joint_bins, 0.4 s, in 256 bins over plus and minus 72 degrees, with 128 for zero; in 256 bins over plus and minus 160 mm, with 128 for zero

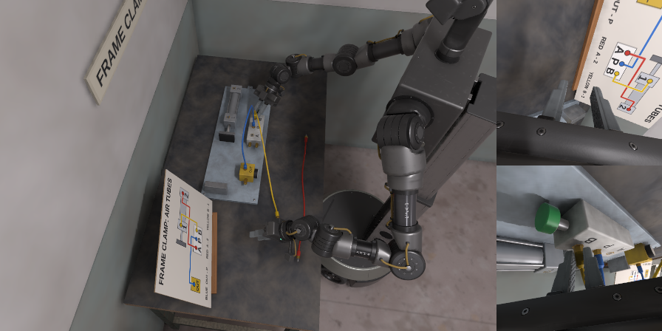R joints 46 -9 1 24 -52 -41 -28, 640 40 78, 16 69 -70, -98 21 0, 13. L joints -38 29 34 119 -28 -38 -27, 334 565 138, 70 27 -66, 55 38 74, 34. Torso joints 890. Base. Camera 118 996 1389, 27 -45 -85, -86 -51 0

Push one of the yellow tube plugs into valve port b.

128 128 128 128 129 128 128 22 128 128 128 128 128 128 128 79 128 128 128 128
